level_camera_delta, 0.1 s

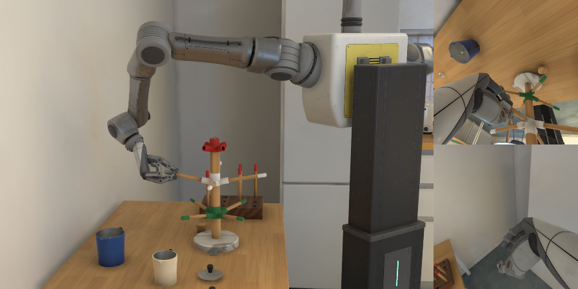R 571 158 2139, -59 77 -26, -41 1 91, 30, tips 15 28 134, 25 73 136, 7 74 135, -11 43 72. L -149 404 1568, 97 22 -12, 25 -88 39, 0, tips 17 -40 134, 26 -61 136, 6 -52 132, -11 -43 62. Base. Camera 647, 0 19 98, 100 2 0

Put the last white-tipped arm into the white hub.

R500500500 L508502499500501500500t500489497i497512496r500500500 B500500500
